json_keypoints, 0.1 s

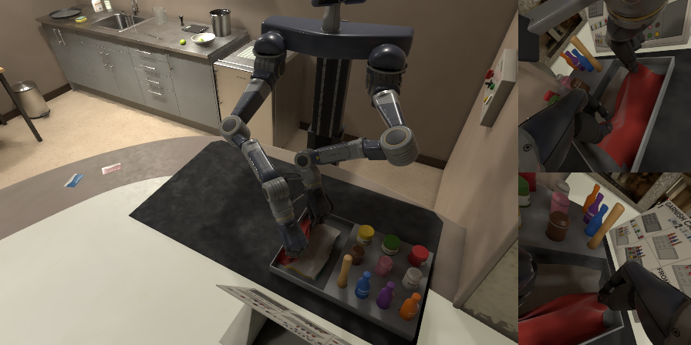R 600 86 70, -1 3 -100, 66 75 2, 0, tips 13 40 125, 17 52 126, 6 45 62, -10 43 56, -22 42 51. L 457 101 69, 3 -1 -100, -68 -73 -1, 0, tips 16 -38 123, 21 -52 125, 6 -45 63, -10 -43 56, -22 -42 51. Base. Camera 1199 239 989, -67 -31 -67, -39 92 -4
{"right": {"points": [600.4, 82.0, 189.6, 592.9, 78.0, 69.5, 606.1, 93.1, 69.9], "thumb": [13.2, 40.0, 125.4], "index": [16.5, 51.7, 125.7], "middle": [6.4, 44.8, 62.4], "ring": [-9.9, 43.1, 55.8], "little": [-22.1, 41.9, 51.1]}, "left": {"points": [453.6, 101.9, 189.3, 450.3, 93.4, 69.2, 464.0, 108.0, 69.4], "thumb": [16.0, -38.1, 123.3], "index": [20.7, -51.8, 124.8], "middle": [6.4, -45.1, 62.7], "ring": [-10.1, -42.7, 56.1], "little": [-22.1, -42.1, 51.1]}, "base": [0.0, 0.0, 0.000]}

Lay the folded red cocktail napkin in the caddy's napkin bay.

{"right": {"points": [600.7, 83.2, 189.4, 593.4, 79.2, 69.2, 606.6, 94.2, 69.6], "thumb": [17.0, 63.2, 116.7], "index": [20.5, 31.2, 117.4], "ring": [-10.0, 43.3, 55.7], "little": [-21.7, 41.9, 51.1]}, "left": {"points": [453.6, 103.1, 189.1, 450.3, 94.7, 69.1, 464.0, 109.2, 69.3], "thumb": [17.4, -53.5, 117.4], "index": [19.4, -36.4, 117.5], "middle": [6.4, -45.2, 62.7], "ring": [-10.2, -42.9, 55.9], "little": [-21.4, -41.9, 51.4]}, "base": [-0.1, -0.1, 0.000]}
